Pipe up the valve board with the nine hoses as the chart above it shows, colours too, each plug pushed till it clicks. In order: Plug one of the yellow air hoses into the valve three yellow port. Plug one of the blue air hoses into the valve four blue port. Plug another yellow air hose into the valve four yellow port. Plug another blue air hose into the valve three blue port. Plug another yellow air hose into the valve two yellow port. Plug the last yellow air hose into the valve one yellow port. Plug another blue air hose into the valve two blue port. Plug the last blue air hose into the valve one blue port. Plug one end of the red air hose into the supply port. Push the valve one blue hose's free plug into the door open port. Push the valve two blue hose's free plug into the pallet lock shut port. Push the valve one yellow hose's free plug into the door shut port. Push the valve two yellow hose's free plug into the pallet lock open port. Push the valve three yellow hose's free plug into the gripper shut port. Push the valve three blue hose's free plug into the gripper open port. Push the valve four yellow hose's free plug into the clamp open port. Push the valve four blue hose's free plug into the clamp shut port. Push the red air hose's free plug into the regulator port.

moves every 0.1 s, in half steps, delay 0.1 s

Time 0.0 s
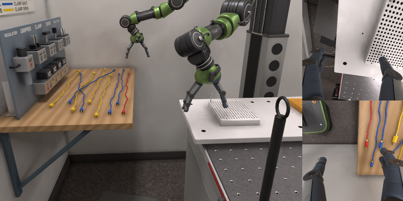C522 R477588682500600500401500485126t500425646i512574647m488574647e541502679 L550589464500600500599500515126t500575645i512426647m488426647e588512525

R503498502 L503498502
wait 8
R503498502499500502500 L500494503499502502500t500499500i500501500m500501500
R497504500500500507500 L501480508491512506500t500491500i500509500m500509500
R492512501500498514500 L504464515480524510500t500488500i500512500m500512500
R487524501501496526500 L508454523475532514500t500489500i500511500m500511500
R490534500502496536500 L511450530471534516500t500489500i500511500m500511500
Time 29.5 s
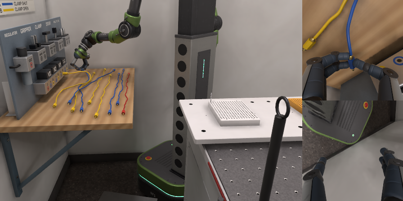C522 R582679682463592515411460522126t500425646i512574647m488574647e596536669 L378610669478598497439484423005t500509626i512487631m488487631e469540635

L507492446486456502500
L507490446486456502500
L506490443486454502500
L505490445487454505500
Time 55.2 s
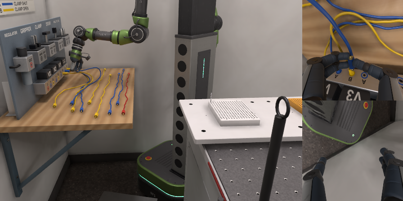C522 R582679682463592515411460522126t500425646i512574647m488574647e596536669 L382605629481594527483524405004t500508626i512487631m488487631e480543620

L459512485
hold
Lt500487492i500514491m500515491
Lt500490494i500512493m500513492
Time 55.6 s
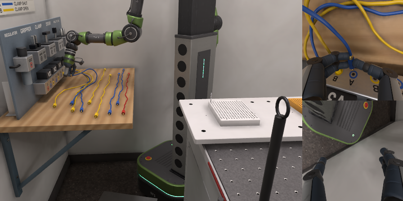C522 R582679682463592515411460522126t500425646i512574647m488574647e596536669 L375608626481594526486524404004t500508626i512487631m488487631e474542620

hold
L500498500
L500498500
L496498499
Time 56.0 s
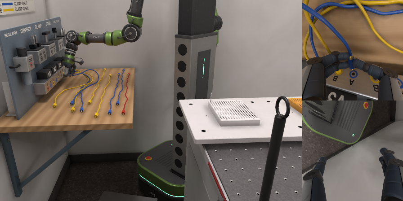C522 R582679682463592515411460522126t500425646i512574647m488574647e596536669 L375608626480594526486524404004t500508626i512487631m488487631e474542620

L487496498500500503500
L480496498
L478498497
L481498499
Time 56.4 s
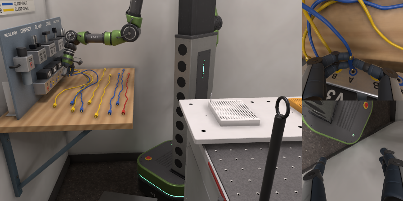C522 R582679682463592515411460522126t500425646i512574647m488574647e596536669 L372608626479594526486524404004t500508626i512487631m488487631e472542620

L481500499
L483498500
L481498499t500489493i500513492m500514492
L481498499t500487492i500514491m500515491
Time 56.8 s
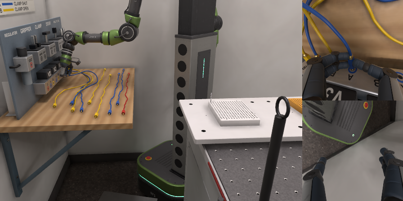C522 R582679682463592515411460522126t500425646i512574647m488574647e596536669 L370608626479594526486524404004t500508626i512487631m488487631e469541620

L481500499t500485490i500516490m500517490
L478498499t500485489i500517489m500518489
L476498500
L474498499
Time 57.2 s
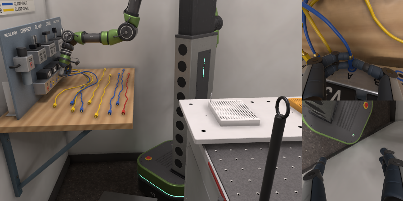C522 R583679682462592515411460522126t500425646i512574647m488574647e596536669 L369608626480594526486524404004t500508625i512487631m488487631e468541621

L471498499
L476498500
hold
L483498500
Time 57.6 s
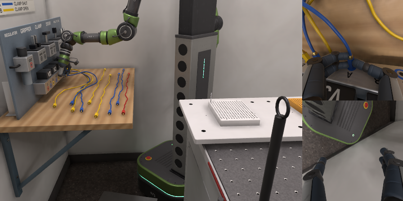C522 R583679682462591515411460522126t500425646i512574647m488574647e596536669 L368608625480594526486524404004t500508625i512487631m488486631e466541621

L490498500
L497498500
L504498501
L508498503
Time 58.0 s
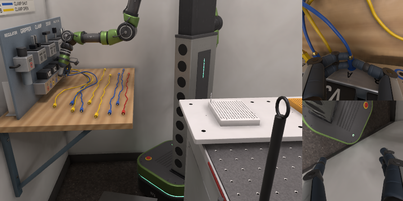C522 R582679682463592515411460522126t500425646i512574647m488574647e596536669 L368608625479594526485524404004t500508625i512487631m488487631e468541621

hold
L506498502t500486491i500515490m500517490
Li500516490
Lt500485490m500518489
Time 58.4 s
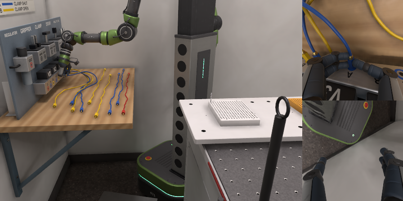C522 R582679682463592515411460522126t500425646i512574647m488574647e596536669 L368608626479594526486524404004t500508625i512487631m488487631e468541621

Li500517489
Lt500486491i500516490m500517490
L503498500t500489493i500513492m500514492
L500498500t500490494i500512492m500513492
Lt500494497i500508494m500510494
Lt500503501i500502497m500502497
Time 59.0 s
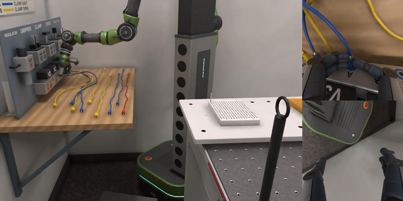C522 R582679682463592515411460522126t500425646i512574647m488574647e596536669 L368608626479594526486524404004t500508626i512487631m488487631e468541621

Lt500509504i500497499m500497499
Lt500510504i500497499
Lt500509504i500497499m500497500
L501496498t500504501
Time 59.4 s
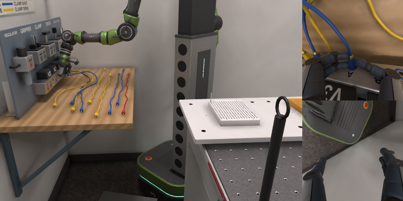C522 R582679682463592515411460522126t500425646i512574647m488574647e596536669 L368608626479594526486524404015t500517629i512484631m488484630e468541621

L508480496500502500500t500501500
L517464500499504502500t500502500i500497500m500497500
L530464524498514503500t500501500i500498500
L540478553497526505500t500501500m500498500
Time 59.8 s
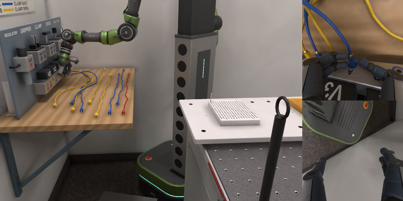C522 R582679682463592515411460522126t500425646i512574647m488574647e596536669 L369604625479594526484523404021t500520630i512482630m488482631e471542620

L546496580497538505500
L549504594495544507500
L548508601495546507500
L550510602495546507500
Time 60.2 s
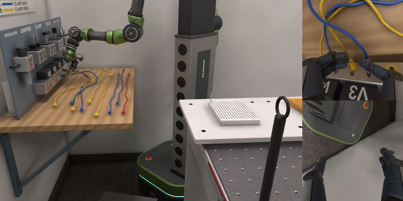C522 R582679682463592515411460522126t500425646i512574647m488574647e596536669 L377603638482594528463520409022t500520630i512481630m488481631e479543621

L552512603495546507500
L550510602495546507500
L552512603495546507500
L550510602495546507500
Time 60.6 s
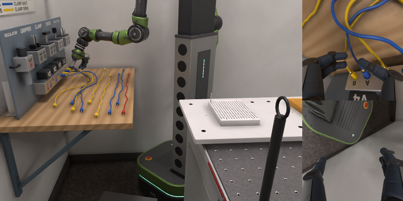C522 R582679682463592515411460522126t500425646i512574647m488574647e596536669 L386605656486595529440515422022t500520630i512481630m488481631e485544621

L550512602495546507500
L550510602495546507500
L550510602495546507500
L550510602497546505500
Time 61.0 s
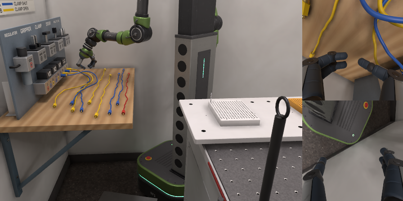C522 R582679682463592515411460522126t500425646i512574647m488574647e596536669 L395607673490595529420510440022t500520630i512481630m488481631e487544621

L550512602497546505500
L549510604498546506500
L549510604495546507500
L550510602495546507500
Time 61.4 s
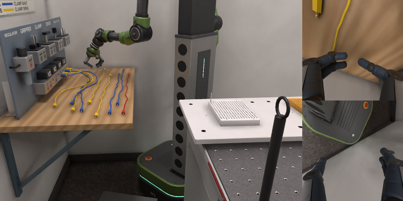C522 R582679682463592515411460522126t500425646i512574647m488574647e596536669 L404609690494596528407505464022t500520630i512481630m488481631e486544624

L548510598495544507500
L545510591497540505500
L537508573498532503500
L526504553500524503500
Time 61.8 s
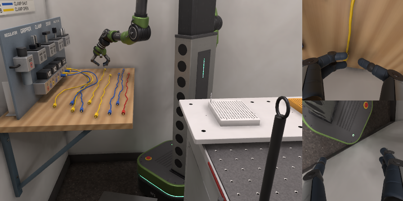C522 R582679682463592515411460522126t500425646i512574647m488574647e596536669 L412611707498597526401501488022t500520630i512481630m488481631e483543628

L515502528
hold
L502500501500502500500
hold
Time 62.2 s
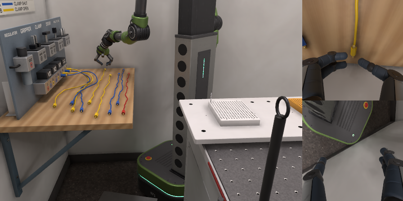C522 R582679682463592515411460522126t500425646i512574647m488574647e596536669 L414612712499597526400500496022t500520630i512481630m488481631e483543629

hold
hold
L500520500
L498540499
L498548499500498500500
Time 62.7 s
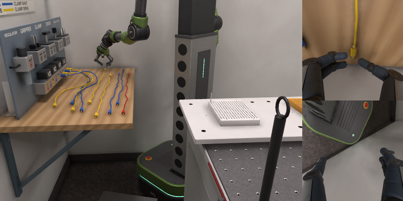C522 R582679682463592515411460522126t500425646i512574647m488574647e596536669 L414615712499597526400500496022t500520630i512481630m488481631e483543630

L498540499
L500532500
L501528498
L501518498
